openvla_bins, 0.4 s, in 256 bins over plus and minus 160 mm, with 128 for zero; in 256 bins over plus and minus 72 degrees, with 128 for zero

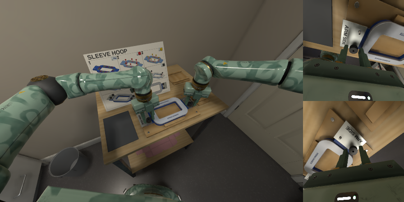R 214 11 554, -1 66 75, 98 14 -11, 33. L -14 86 488, 12 81 57, 89 -35 30, 33. Base. Head 5 48. Camera 473, 0 -66 -75

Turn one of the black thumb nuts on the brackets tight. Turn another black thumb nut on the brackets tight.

128 128 128 128 128 128 77 128 128 128 148 120 134 76 128 128 128 128 128
